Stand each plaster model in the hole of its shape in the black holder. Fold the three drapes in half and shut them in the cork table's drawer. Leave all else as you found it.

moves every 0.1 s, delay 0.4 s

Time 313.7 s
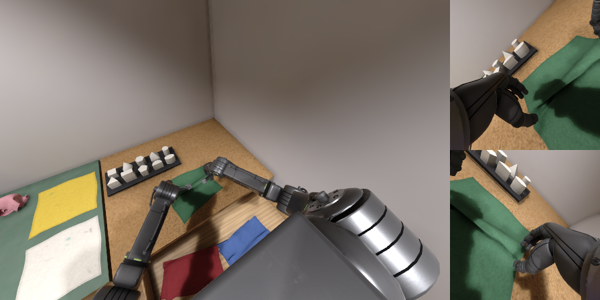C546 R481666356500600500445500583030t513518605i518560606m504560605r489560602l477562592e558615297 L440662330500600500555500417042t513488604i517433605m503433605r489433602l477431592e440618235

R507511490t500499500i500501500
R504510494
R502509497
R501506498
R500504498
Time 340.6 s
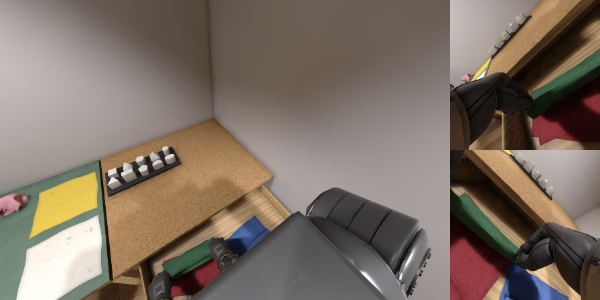C546 R491684277494599508446490583000t513529604i518537604m504536604r489538602l477540592e578619249 L448685254494599509555511417000t513461604i519454607m503461606r490462602l477460592e443617163

R506517492497500499500 L504516492497500498500
R505517493498500499500 L504516493497500498500
R504517493498500498500 L503515495497500498500
R504514495498500498500 L503513496
R503511496 L502510497498500499500
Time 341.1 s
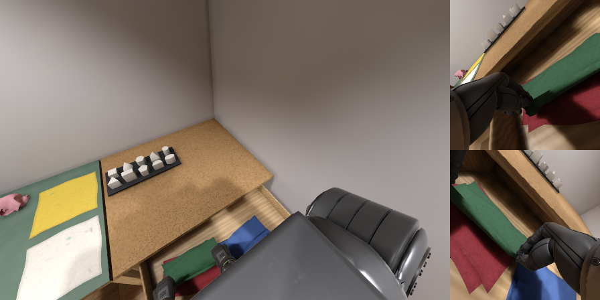C546 R494693272498600503445496584000t513529604i518537604m504536604r489538602l477540592e577619247 L451693249497600504555505417000t513458603i520453607m503458607r490462602l477460592e445617163

R502506498 L501506498t506468479
hold
hold
R500500500
hold
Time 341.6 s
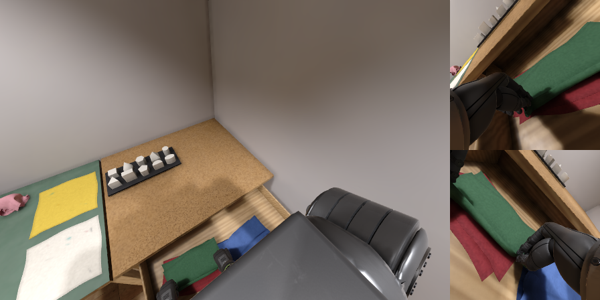C546 R496699269500600500445500584000t513529604i518537604m504536604r489538602l477540592e576620246 L453698247499600501555501417000t512458603i519453607m503458608r490462602l477460592e446618164

hold
hold
hold
R500500501
hold
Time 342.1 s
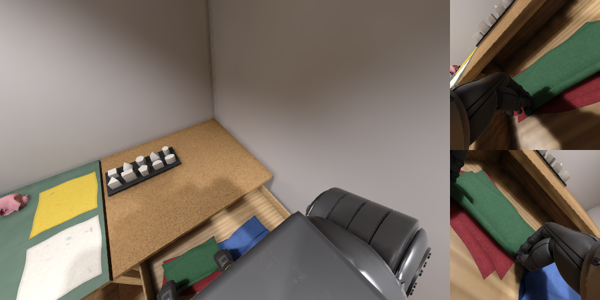C546 R496700269500600500445500584000t513529604i518537604m504536604r489538602l477540592e575620246 L453699247500600500555500417000t512458603i520453607m502458608r490462602l477460592e446618164

hold
hold
hold
hold
hold
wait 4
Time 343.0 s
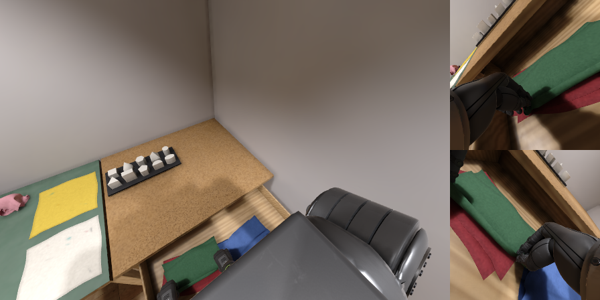C546 R496700269500600500445500584000t513529604i518537604m504536604r489538602l477540592e575620246 L453700247500600500555500417000t512457603i519454607m502457608r490462602l477460592e446618164

hold
Lm503517490
hold
L500500500t506478484i497518490m502512493
hold
Lt506480485
Lt501515506i500497501m500493502r500497500l500499500
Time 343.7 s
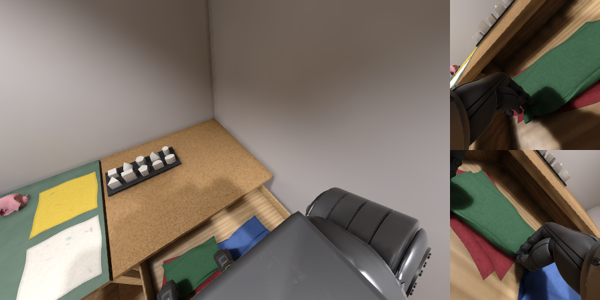C546 R496700269500600500445500584000t513529604i518537604m504536604r489538602l477540592e575620246 L453700247500600500555500417000t511449600i518460605m503461606r490462602l477460592e446618164

Lr500496500l500496500
Lt502511504i499501500m500494502
Lt502501500i498507497m500496502
Lt501503502i499505497m499495502
Lt500507504i500503498m499493503
Lt500510505i501499499m499492504
